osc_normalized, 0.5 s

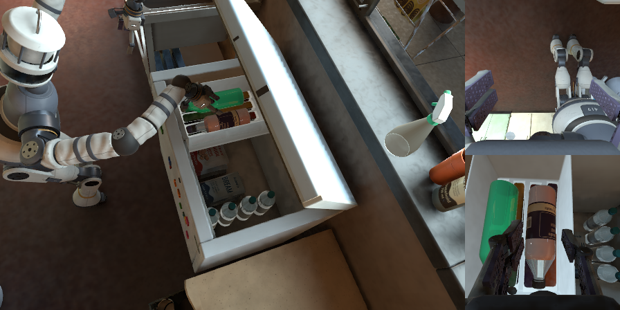R 690 -140 899, 63 1 -78, 3 -100 2, 54. L 409 220 944, -33 0 -94, 0 -100 0, 120. Camera 375 -774 1940, 27 35 -90, 93 -32 15

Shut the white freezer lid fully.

[0.004, -0.177, 0.551, 0.177, -0.467, 0.176, 1.00, 0.000, 0.000, 0.000, 0.000, 0.000, 0.000, -1.00]
